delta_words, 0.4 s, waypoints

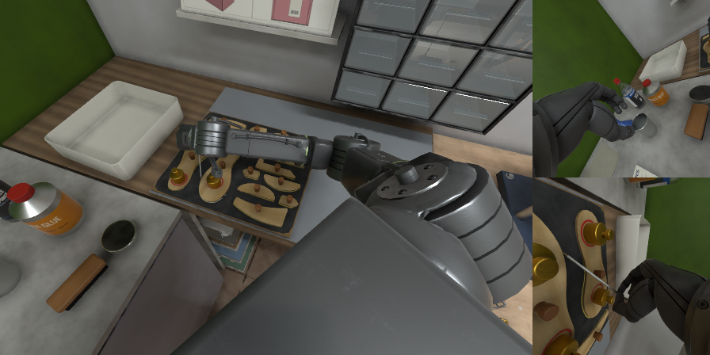R -189 505 458, 9 71 70, -100 6 7, 0, tips 14 33 91, 16 44 92, 6 37 59, -8 34 53, -18 33 48. L -482 319 -23, -14 94 31, 40 34 -85, 30, tips 13 -18 105, 20 -61 106, 6 -61 106, -8 -34 55, -18 -33 50. Base. Head -40 56. Camera 601, 0 83 56, 100 0 0

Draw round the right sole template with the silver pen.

R right 47 up 1 away 31 tipaway 1 cw 15 tipleft 6t500502499i500499499m500500500r500500501l500500500 L right 0 tipaway 0 open 1t500500500i500499500l500500500 B500500500 E501500
